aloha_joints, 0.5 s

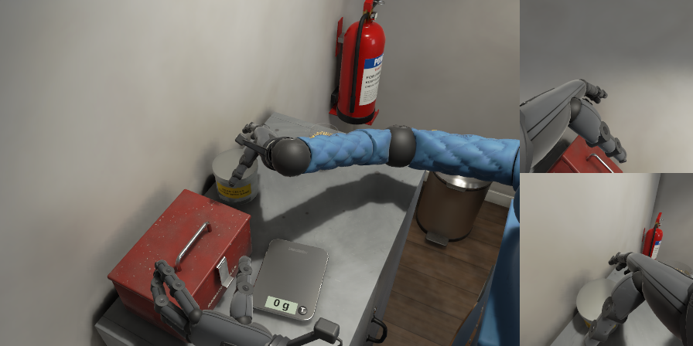R joints 83 8 -60 82 8 -112 127, 699 -107 1021, 64 11 -76, 26 -96 7, 96, tips 16 -28 115, 31 121 114, 6 122 115, -20 122 111. L joints 34 24 9 144 24 -67 91, 526 259 1188, 72 -69 1, -67 -69 -27, 96, tips 17 13 122, 29 -106 124, 6 -107 125, -18 -107 121. Torso joints 277. Camera 264 522 1732, 37 -60 -71, -87 -48 -5
[0.589, 0.415, 0.151, 2.507, 0.415, -1.165, 1.590, 1.00, 0.017, 0.013, 0.122, 0.029, -0.106, 0.124, 0.006, -0.107, 0.125, -0.018, -0.107, 0.121, 1.441, 0.147, -1.048, 1.436, 0.139, -1.958, 2.219, 1.00, 0.016, -0.028, 0.115, 0.031, 0.121, 0.114, 0.006, 0.122, 0.115, -0.020, 0.122, 0.111, 0.277]

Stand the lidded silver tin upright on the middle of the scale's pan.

[0.589, 0.415, 0.151, 2.507, 0.415, -1.165, 1.590, 1.00, 0.017, 0.013, 0.122, 0.029, -0.106, 0.124, 0.006, -0.107, 0.125, -0.018, -0.107, 0.121, 1.400, 0.136, -1.063, 1.385, 0.109, -1.893, 2.239, 1.00, 0.017, -0.028, 0.115, 0.031, 0.121, 0.114, 0.006, 0.122, 0.115, -0.020, 0.123, 0.111, 0.277]
